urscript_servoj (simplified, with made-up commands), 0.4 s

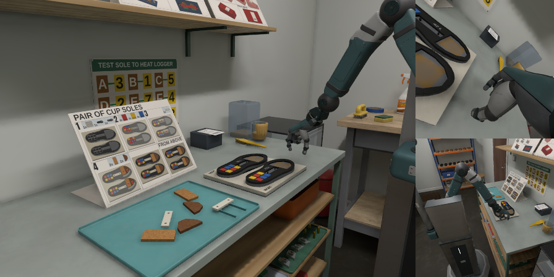R joints 102 23 129 -9 -3, -30 -469 56, -3 1 -100, -17 -99 0, 33, tips 14 13 124, 15 80 125, 6 43 74. Torso joints 630. Base. Camera 1130 51 422, -73 -63 -25, -66 76 0
servoj([1.7842, 0.3985, 2.2582, -0.1588, -0.0572])
rq_move(166)
set_thumb([0.014, 0.013, 0.124])
set_index([0.015, 0.080, 0.125])
set_middle([0.006, 0.043, 0.074])
set_torso([0.630])
set_base([0.000, 0.000, 0.0000])

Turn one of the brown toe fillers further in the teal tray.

servoj([1.7832, 0.3983, 2.2587, -0.1593, -0.0574])
rq_move(165)
set_thumb([0.015, 0.013, 0.124])
set_middle([0.006, 0.043, 0.073])
set_base([0.049, 0.000, 0.0026])
